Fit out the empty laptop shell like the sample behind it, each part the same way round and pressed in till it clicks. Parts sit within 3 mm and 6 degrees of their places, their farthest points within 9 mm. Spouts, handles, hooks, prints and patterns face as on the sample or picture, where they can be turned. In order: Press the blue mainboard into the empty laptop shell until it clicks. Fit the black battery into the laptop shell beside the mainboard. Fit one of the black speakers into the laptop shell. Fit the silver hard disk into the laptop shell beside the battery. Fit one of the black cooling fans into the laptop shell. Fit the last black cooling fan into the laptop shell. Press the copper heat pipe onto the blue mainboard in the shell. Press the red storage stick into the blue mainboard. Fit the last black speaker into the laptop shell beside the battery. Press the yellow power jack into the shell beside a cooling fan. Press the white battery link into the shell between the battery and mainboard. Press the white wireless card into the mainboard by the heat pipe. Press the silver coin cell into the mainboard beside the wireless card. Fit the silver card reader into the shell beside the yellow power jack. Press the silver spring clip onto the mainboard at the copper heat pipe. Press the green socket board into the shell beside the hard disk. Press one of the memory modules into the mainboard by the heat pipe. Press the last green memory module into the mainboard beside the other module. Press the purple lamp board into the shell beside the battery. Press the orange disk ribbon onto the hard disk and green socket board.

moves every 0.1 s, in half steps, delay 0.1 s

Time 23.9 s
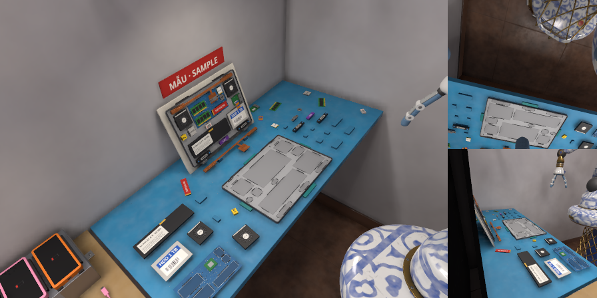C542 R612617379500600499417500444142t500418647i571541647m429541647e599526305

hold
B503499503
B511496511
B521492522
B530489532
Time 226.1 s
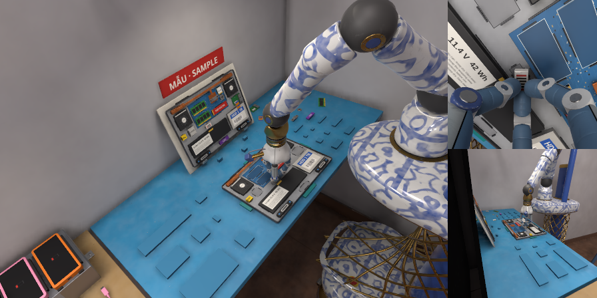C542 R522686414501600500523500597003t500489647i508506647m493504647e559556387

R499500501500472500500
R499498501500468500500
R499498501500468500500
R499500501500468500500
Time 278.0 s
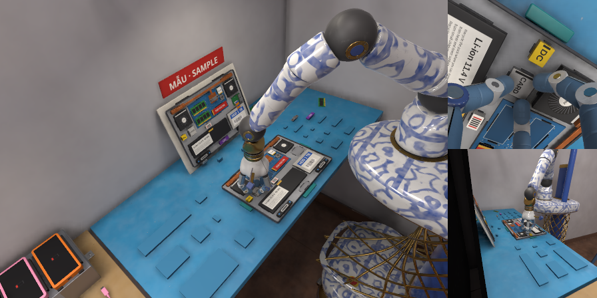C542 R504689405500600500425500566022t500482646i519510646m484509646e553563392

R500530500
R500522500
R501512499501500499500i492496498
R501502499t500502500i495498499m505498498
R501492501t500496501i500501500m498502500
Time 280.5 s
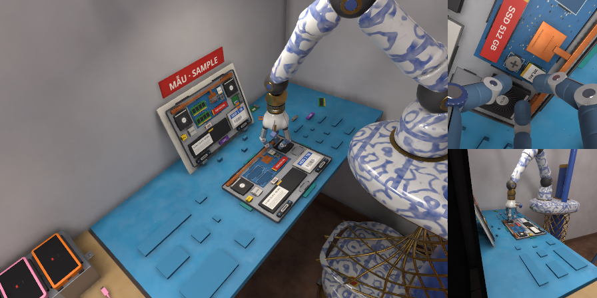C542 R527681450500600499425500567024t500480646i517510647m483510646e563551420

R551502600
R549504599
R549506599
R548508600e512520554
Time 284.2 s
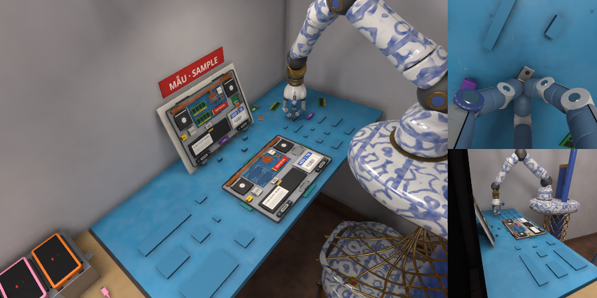C542 R551688500500600500426501567002t500491647i508504647m492505647e571562453

Ri493496496
hold
hold
R500496500
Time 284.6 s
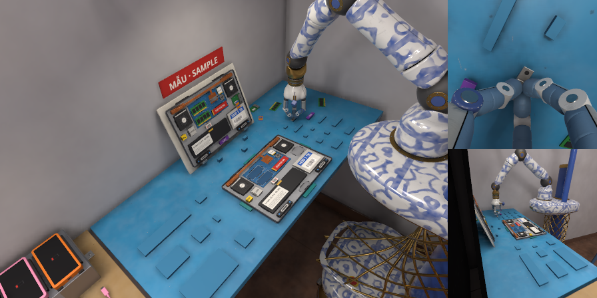C542 R551688500500600500426501567002t500491647i507504647m491505647e571562453

R499490499
R495480488t500504498i494496497m506497497
R488474475
R478474458
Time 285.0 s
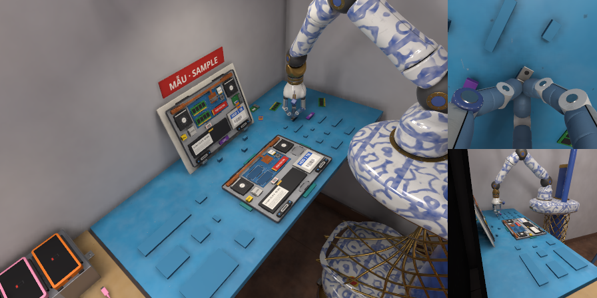C542 R550685498500600500426500567002t500491647i507504647m491505647e571560451

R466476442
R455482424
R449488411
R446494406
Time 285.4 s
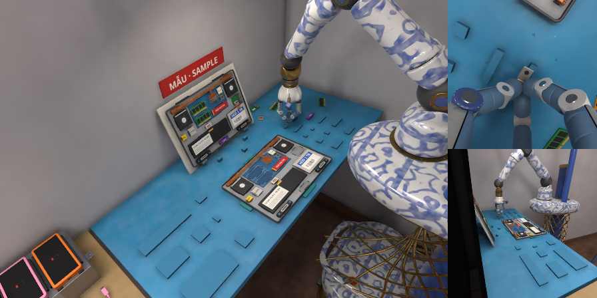C542 R542681484501600500425500567002t500491647i507504647m491505647e569555442

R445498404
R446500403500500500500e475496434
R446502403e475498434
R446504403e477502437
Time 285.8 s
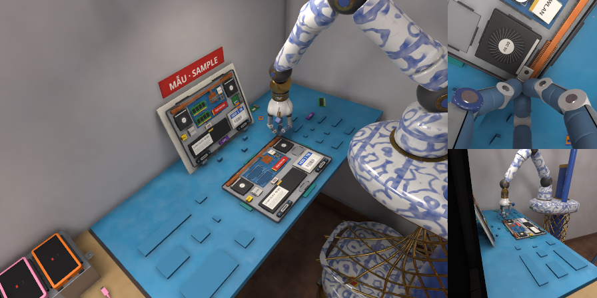C542 R530680463501600501425500567000t500492646i506503647m493504646e564553428

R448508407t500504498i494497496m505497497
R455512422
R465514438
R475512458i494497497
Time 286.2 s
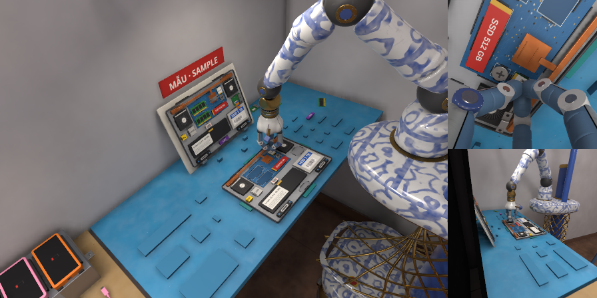C542 R520683444501600501426500567000t500492646i506503646m493504646e559554415

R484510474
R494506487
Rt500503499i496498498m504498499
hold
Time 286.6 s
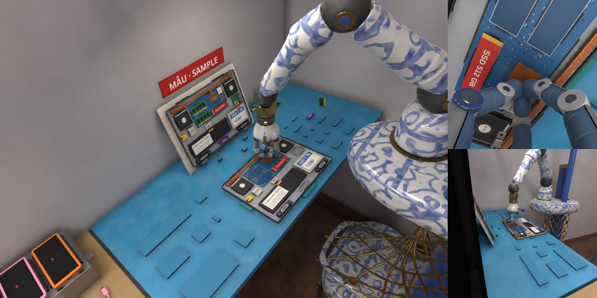C542 R517684439501600500426500567000t500492646i506503647m493504646e557556412

Rm504498498
R501498501
R505494509t500499499i499500498m500500498
R510492520500498500500t500493500i506504500m494504500
R520492536500494500500t500488500i511506500m490506500
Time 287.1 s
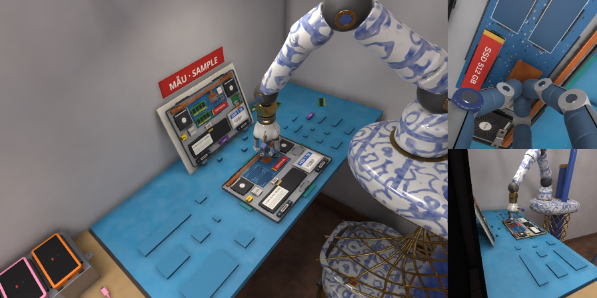C542 R518684440501600500425500566001t500491646i507504646m493504646e557556412

R527494551500492500500m490506501
R535494565500492500500i507504500
R541492574500492500500
R538490565500492500500
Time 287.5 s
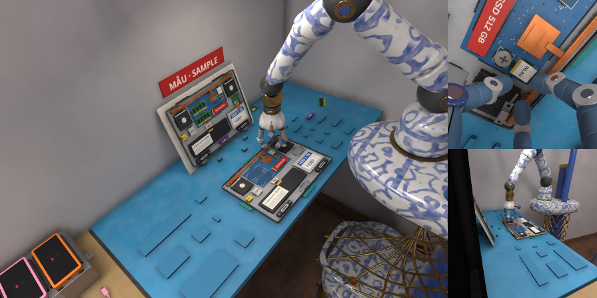C542 R524682452500600500422500562023t500480647i517509646m483510646e560554420

R530492551499492499500
R520494536
R513496523500498500500
R508498512
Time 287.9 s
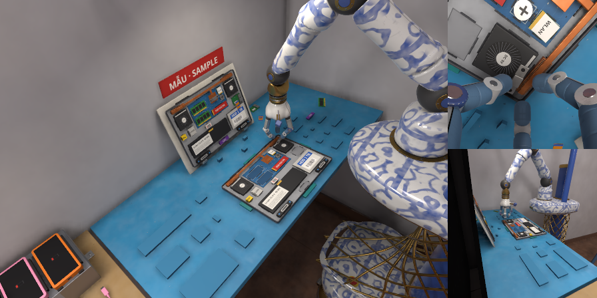C542 R530681463501600499419501559025t500480647i518510646m482510647e564553428

hold
hold
hold
R500506500
R500514500
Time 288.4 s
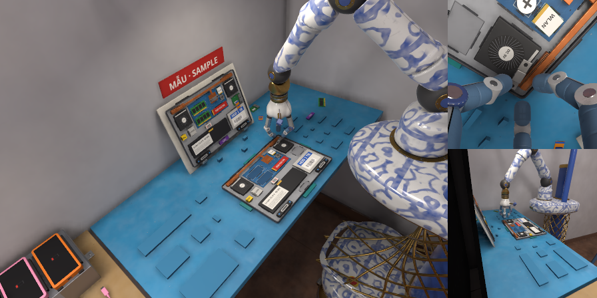C542 R530681463501600499419501558025t500480647i518510646m482510647e564553429

R500518500
R501520501
R500516500
R500512500
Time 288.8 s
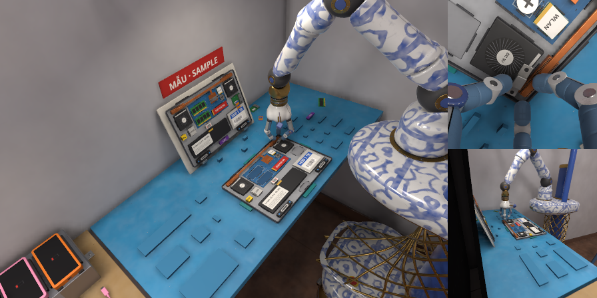C542 R531685464501600499419501558025t500480647i518510646m482510647e563555430

R500508500
R500506500
hold
hold
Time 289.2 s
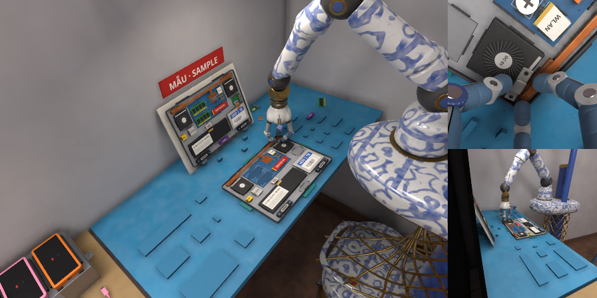C542 R530687464501600499419501558025t500480647i518510646m482510647e562556431

Rt500503500i498499500m502499500
Rt500505500i496498500m504497500
Rt500505500
Rt500505500i496498500m505497500
Rt500505500i496498500m505498500
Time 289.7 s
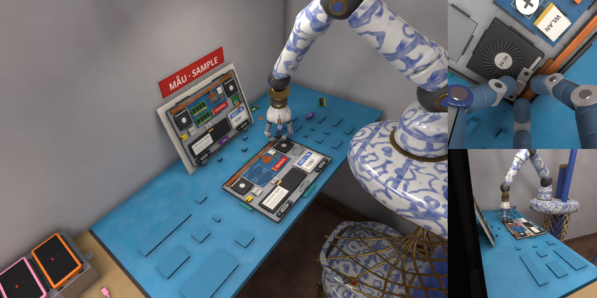C542 R530687464501600499419501558016t500485647i515508646m485508647e562556431

Rt500505500i496498500m505498500
Rt500505500i496498500m505497500
Rt500499500i496497500m505497500
Rt500499500i496497500m505497500
